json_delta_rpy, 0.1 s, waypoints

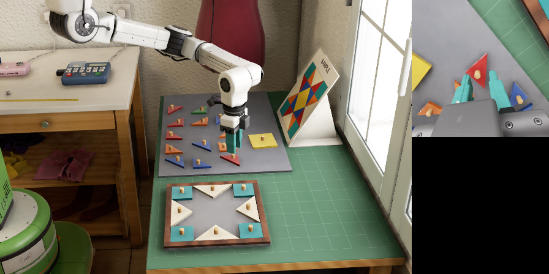R 786 -89 801, 0 0 -100, -53 -85 0, 30. Base. Camera 653 -1467 1652, 3 86 -51, 100 -5 -3

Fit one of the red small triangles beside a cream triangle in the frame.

{"arm": {"position": {"x": -0.9, "y": 8.3, "z": -2.4}, "rotation": {"roll": 0.1, "pitch": 0.1, "yaw": -0.5}}, "base": {"forward": -0.1, "left": -0.3, "turn_left": 0.0}}
